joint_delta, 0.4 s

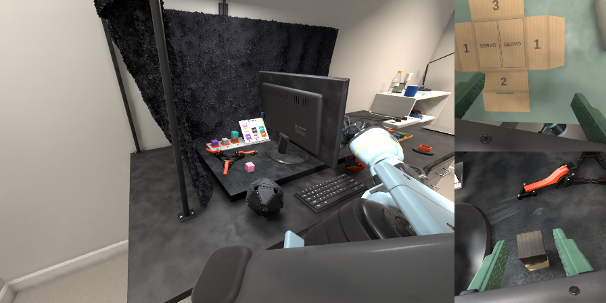R joints 153 127 -81 47 -91 57 -40, 38 -971 833, 50 -62 -61, -78 -63 0, 58. L joints 148 48 -82 133 -64 109 -62, 355 222 946, 2 21 -98, 51 -84 -17, 110. Torso joints 261. Base. Head -69 27. Camera 190 -85 1191, 32 -83 -46, -93 -36 0

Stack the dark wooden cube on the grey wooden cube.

R500501499500501499500464 B500500500 E500500
